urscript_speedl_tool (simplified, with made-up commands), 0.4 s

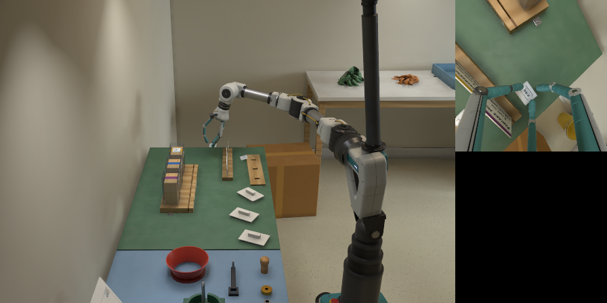R -89 1078 2388, -31 95 3, -37 -16 92, 33, tips 0 -25 199, 17 10 198, -20 14 199. Base. Camera 1156, 0 43 90, 100 0 0

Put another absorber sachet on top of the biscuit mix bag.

speedl(in_tool([0.180, -0.115, -0.080, -0.05, 0.15, -0.05]), a=5)
rq_move(229)
set_thumb([0.000, 0.000, 0.000])
set_index([0.000, 0.000, 0.000])
set_middle([0.000, 0.000, 0.000])
set_base([0.000, 0.000, 0.000])
